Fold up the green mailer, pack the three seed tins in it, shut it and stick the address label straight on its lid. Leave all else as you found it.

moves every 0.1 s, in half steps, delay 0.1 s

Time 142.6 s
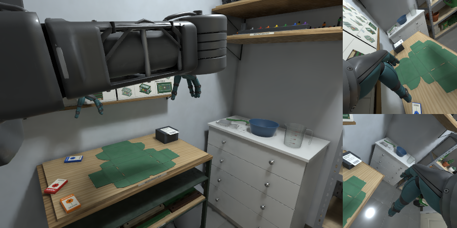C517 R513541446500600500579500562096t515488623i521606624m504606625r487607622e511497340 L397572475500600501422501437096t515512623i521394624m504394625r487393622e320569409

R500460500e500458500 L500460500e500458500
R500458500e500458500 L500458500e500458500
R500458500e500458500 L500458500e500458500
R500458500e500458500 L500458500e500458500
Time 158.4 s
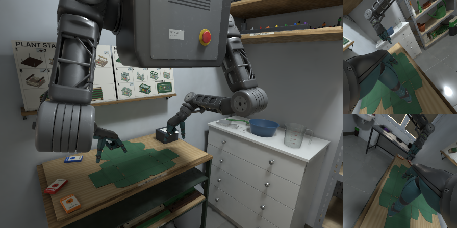C517 R504604475492599494419490443072t515488623i515605624m506544575r490540566e571541419 L437604428509599506419511443072t515512623i515395624m506457575r490460566e447538336

B501487527
B500490520
B500494513
B500497506
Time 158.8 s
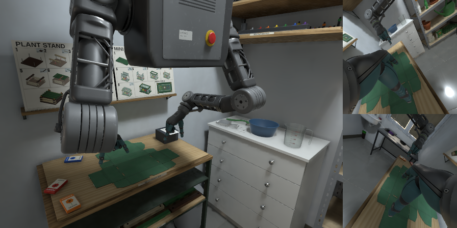C517 R503604478492599494423490437072t515488623i515605624m506544575r490540566e574541429 L440604426508599507423511437072t515512623i515395624m506457575r490460566e458538336

hold
hold
hold
hold
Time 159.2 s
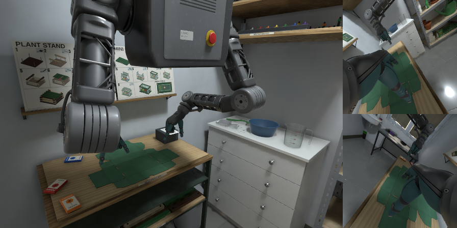C517 R503604479492599494423490436072t515488623i515605624m506544575r490540566e574541431 L440604426508599507424511436072t515512623i515395624m506457575r490460566e459538336

hold
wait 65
R500512500t500504501i500492501e505500506 L500512500t500496501i500508501
R500524500t500512501i500483498e512500514 L499524502t500488501i500517498
R501532498500502500500t500511501i500484497e521500523 L500532503500502500500t500489501i500516497
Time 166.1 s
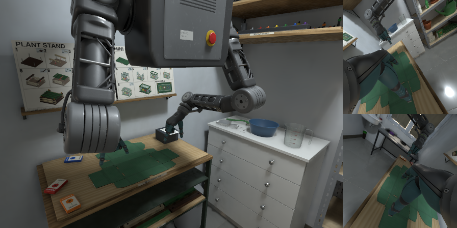C517 R503606479492599494423490436067t515490624i515600625m506544575r490540566e575541431 L440606426508599507424511436067t515510624i515400625m506457575r490460566e459539336

R501536498t500512499i500485487e527500527 L499536504t500488499i500515487
R503542500t500510494i501487485e526500532 L499542502500502500500t500490494i501513485
R502544501500502500500t500512487i501489488e524500535 L499546502500502500500t500488487i501511488
R500546500t501511484i501495495e521500535 L498546503t501489484i501505495
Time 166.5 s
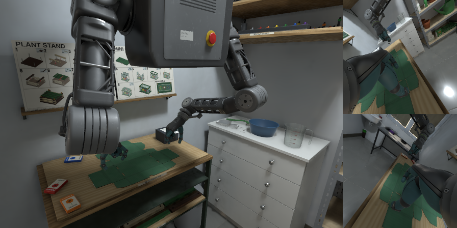C517 R503614478492599494423490437040t515506621i516578610m506544575r490540566e580541437 L440614427508599507423511437039t515494621i516422610m506457575r490460566e458541339

R500546500t501511488e518502536 L499546502500502500500t501489488i500502499
R500544500t499502499i500496499e514502535 L499544502t499498499i500504499
R500542500t499507502i501489497m500500498r500501498e505504524 L500542500t499493502i501511497m500500498r500500498
R500540500t500502498i500498500m501500500r500501500 L500540500t500498498i500502500m500500499r500501500
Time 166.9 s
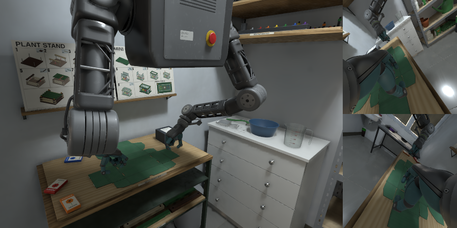C517 R504624478493600494422490438027t516516610i516573608m506544574r490540566e583542444 L439624427509599507422511438027t516484610i516427608m506457575r490460566e457543342

R500538500499502502500t501501496m501500500 L499540502t501499496r500500501
R501538498m500500501r500500501 L500538500m500500501r500500501
R500538500t500501499i500501500 L500536500t500499499i500499500
R498534499t500503500 L500534500t500497500i500499500
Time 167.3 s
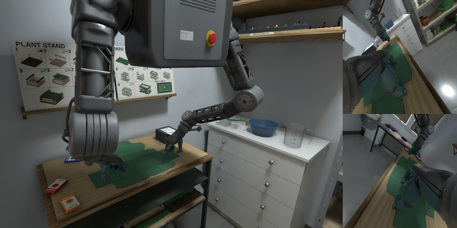C517 R504632478492599493422489438025t516518607i517572608m507544574r490541566e581544447 L439632428509599507422511438024t516482607i517428608m506457574r490460566e456545346

R500528500t500503500 L500530500t500497500
R502524501 L500524500
R500520500i500501500 L500518500
R498516499 L500516500
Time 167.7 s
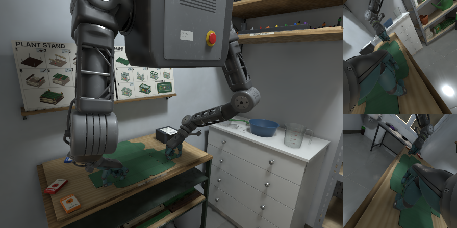C517 R504638478492599493422489438022t516521607i517572608m506544574r490541566e579545448 L439638428509599507422511438022t516479607i517427608m506457574r490460566e455546348

R498514499 L502514501
R500514500 L502514501
R498514499 L502514501
R498514499 L500514500
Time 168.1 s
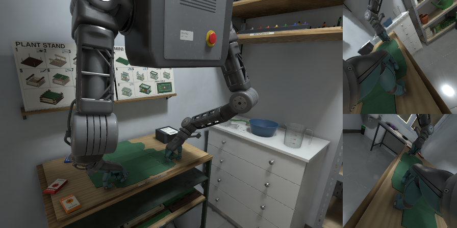C517 R504641478492599493422489438022t516522607i517573608m506544574r490541566e577546449 L440641428509599507422511438022t516479607i517427608m506457574r490460566e454547350

R498512499 L500512500
R500508500 Le490500500
L503508500
hold
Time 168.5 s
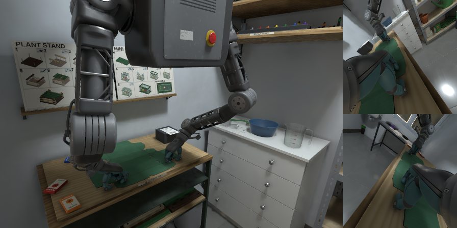C517 R503643478492599493422490438021t516522606i517573608m506544574r490541566e576546450 L439642428508599507422511438021t517478605i517427608m506457574r490460566e453547350

Lt500501502
R498504499t500499501 L504508501
R490502493 L512506507
R481502486e496502502 L522502517
R477502481t500500501e498502506 L530502520t499500502
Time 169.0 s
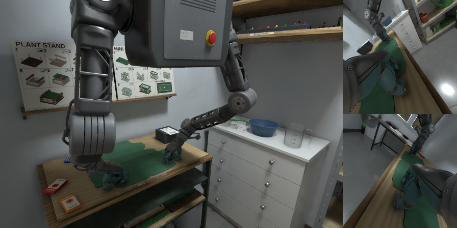C517 R503643478492600494422490438022t517521606i517573608m506544574r490541566e576546449 L440642428507600506422510438022t517479606i517427608m506457574r490460566e453547350

R482502484e501502508 L527502517e498502503
R487502488 L517502510
hold
R494502491t499503500 Lt499497500
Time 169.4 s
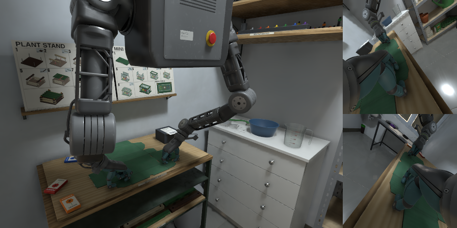C517 R499643476493600494422491438024t518519607i517573608m506544574r490541566e577547451 L443642431507600506422510438025t517482608i517427608m506457574r490460566e453547350

Lt499496500
Rt499504500 L510504503t499495499
R496498495501500498500t499505499 L509498502499500502500t499494499
R498490496505500494500t499506499 L506490502495500506500t499493499
R496486495510500487500t499507498 L508484503489502512500t500492498
